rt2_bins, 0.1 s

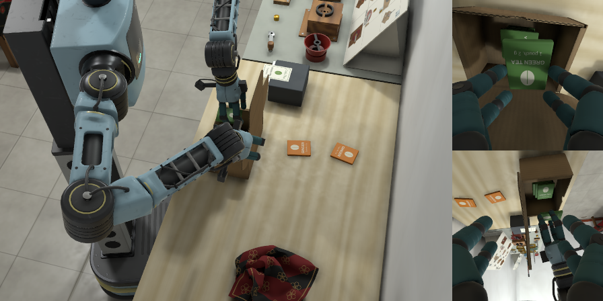R 353 -213 258, 17 60 -79, -93 37 8, 83, tips 18 -49 131, 19 49 131, -19 49 131, -19 -49 131. L 354 -27 151, 15 -5 -99, 22 97 -2, 48, tips 18 32 131, 19 -32 131, -19 -28 130, -19 29 130. Base. Camera 316 -1012 1311, 0 59 -80, 100 -5 -4

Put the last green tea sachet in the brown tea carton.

0 128 126 124 127 125 131 67 128 128 128 128 128 128 128 128 128 128 128 128 129 125 125 128 125 126 181 128 128 128 128 128 128 128 128 128 128 128 128 128 128 128
